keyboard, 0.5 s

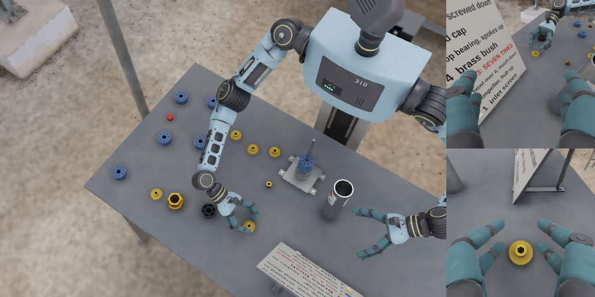R 49 1424 436, 70 50 -51, -59 0 -81, 42, tips 19 -29 131, 19 30 131, -19 30 131, -19 -31 132. L 368 1255 350, -87 50 2, 2 0 100, 112, tips 19 66 131, 19 -66 131, -19 -66 131, -19 66 131. Base. Camera 1477, -3 89 45, 100 3 0

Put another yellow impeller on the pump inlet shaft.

R> d1 f13 s1 x28 thumb 0 10 0 index 0 -11 -1 middle 0 -11 -1 ring 0 12 -1
